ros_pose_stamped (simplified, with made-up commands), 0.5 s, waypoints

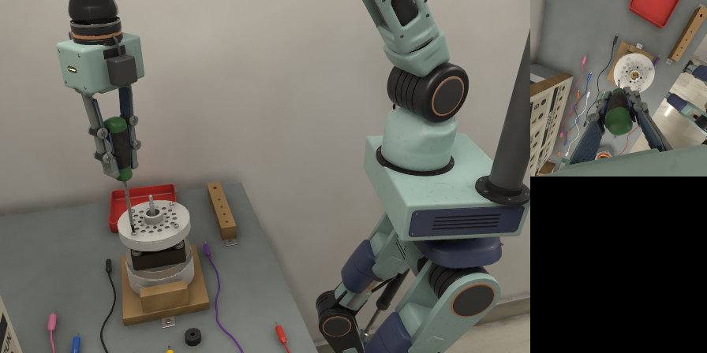R 560 153 297, 0 1 -100, -64 -76 -1, 26. Base. Camera 385 810 642, -6 -86 -51, -100 7 0
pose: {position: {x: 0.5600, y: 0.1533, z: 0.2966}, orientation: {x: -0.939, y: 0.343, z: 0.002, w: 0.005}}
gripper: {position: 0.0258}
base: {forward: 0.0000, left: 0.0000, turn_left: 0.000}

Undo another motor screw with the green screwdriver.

pose: {position: {x: 0.5578, y: 0.1520, z: 0.2933}, orientation: {x: -0.664, y: 0.747, z: 0.004, w: 0.005}}
gripper: {position: 0.0000}
base: {forward: 0.0006, left: -0.0003, turn_left: 0.000}
